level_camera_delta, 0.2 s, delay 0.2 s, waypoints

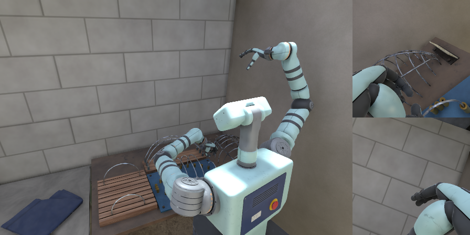R 364 140 1059, -62 70 35, -17 -55 82, 81, tips 13 -10 103, 18 89 104, 3 90 105. L 222 706 1010, 13 99 -5, -89 10 -45, 7, tips 14 -25 91, 15 -53 92, 5 -36 62. Base. Camera 827, 0 40 92, 100 0 0

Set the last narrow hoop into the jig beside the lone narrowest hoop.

R500500500501500499500 L426464453499470500501t500501500i500500500m500500501 B500499500
